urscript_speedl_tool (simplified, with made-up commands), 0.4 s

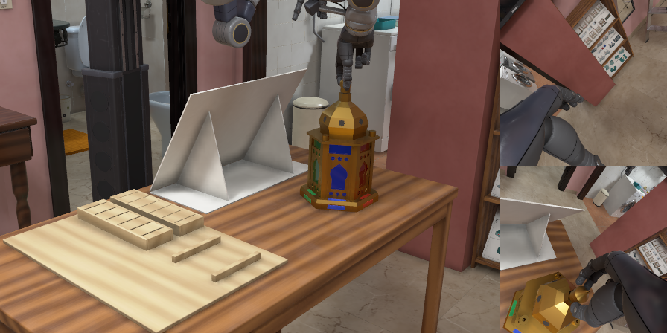R 214 273 1366, 0 100 0, 4 0 100, 26, tips 15 26 125, 24 67 125, 6 68 126, -10 41 66, -22 39 59. L 196 199 2074, 0 100 0, -85 0 -53, 96, tips 15 12 123, 21 -106 124, 4 -106 125, -13 -107 122, -28 -104 102. Base. Camera 553, 0 33 94, 100 -1 0

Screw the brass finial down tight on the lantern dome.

right: speedl(in_tool([0.001, -0.001, 0.000, 0.00, 0.00, 0.00]), a=5)
right: rq_move(239)
right: set_thumb([0.000, 0.013, -0.001])
right: set_index([0.000, -0.016, 0.000])
right: set_middle([0.000, -0.014, 0.000])
right: set_ring([0.000, 0.000, 0.000])
right: set_little([0.000, 0.000, 0.000])
left: speedl(in_tool([0.000, 0.000, 0.000, 0.00, 0.00, 0.00]), a=5)
left: rq_move(0)
left: set_thumb([0.000, 0.000, 0.000])
left: set_index([0.000, 0.000, 0.000])
left: set_middle([0.000, 0.000, 0.000])
left: set_ring([0.000, 0.000, 0.000])
left: set_little([0.000, 0.000, 0.000])
set_base([0.000, 0.000, 0.000])
